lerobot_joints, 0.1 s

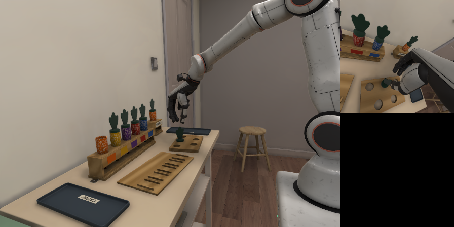R joints 26 7 108 -6 32 -10, 615 -244 890, 1 1 -100, 90 -43 0, 29, tips 21 41 176, 34 92 178, 9 92 178, -14 57 94, -30 55 84. Torso joints 356. Base. Camera 227 621 1103, 44 -88 -19, -90 -44 -4
{"j1.pos": 26.1, "j2.pos": 7.3, "j3.pos": 108.3, "j4.pos": -6.3, "j5.pos": 31.5, "j6.pos": -10.0, "grip.pos": 21, "thumb_x.pos": 21.5, "thumb_y.pos": 41.4, "thumb_z.pos": 176.3, "index_x.pos": 33.5, "index_y.pos": 91.5, "index_z.pos": 178.1, "middle_x.pos": 9.0, "middle_y.pos": 91.9, "middle_z.pos": 177.7, "ring_x.pos": -14.2, "ring_y.pos": 57.0, "ring_z.pos": 94.1, "little_x.pos": -30.4, "little_y.pos": 55.3, "little_z.pos": 84.5, "t1.pos": 356.4, "forward.pos": 0.0, "left.pos": 0.0, "turn_left.pos": 0.0}

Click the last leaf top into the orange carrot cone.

{"j1.pos": 25.9, "j2.pos": 7.3, "j3.pos": 108.2, "j4.pos": -7.3, "j5.pos": 31.6, "j6.pos": -9.1, "grip.pos": 21, "thumb_x.pos": 21.6, "thumb_y.pos": 41.4, "thumb_z.pos": 176.3, "index_x.pos": 33.6, "index_y.pos": 91.2, "index_z.pos": 178.1, "middle_x.pos": 9.1, "middle_y.pos": 91.9, "middle_z.pos": 177.7, "ring_x.pos": -14.3, "ring_y.pos": 57.1, "ring_z.pos": 94.1, "little_x.pos": -30.0, "little_y.pos": 55.4, "little_z.pos": 84.0, "t1.pos": 356.4, "forward.pos": 0.0, "left.pos": 0.0, "turn_left.pos": 0.0}
